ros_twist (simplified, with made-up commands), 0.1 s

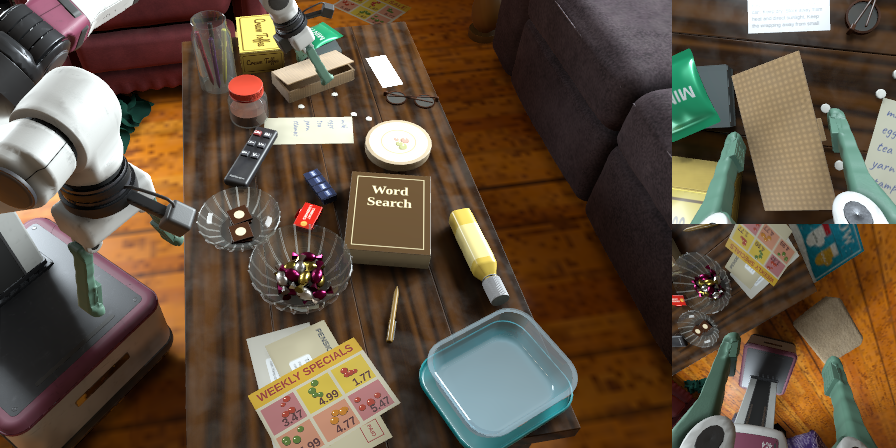R 527 2 807, 0 0 -100, 0 -100 0, 100. L 217 733 514, 21 31 -93, 91 -41 7, 100. Camera 937 -193 1350, -37 53 -76, 81 58 0

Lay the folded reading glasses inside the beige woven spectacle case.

right_twist: {linear: {x: 0.000, y: 0.000, z: 0.000}, angular: {x: 0.00, y: 0.00, z: 0.00}}
right_gripper: {position: 0.100}
left_twist: {linear: {x: 0.035, y: -0.021, z: 0.053}, angular: {x: -0.01, y: 0.57, z: -0.01}}
left_gripper: {position: 0.100}
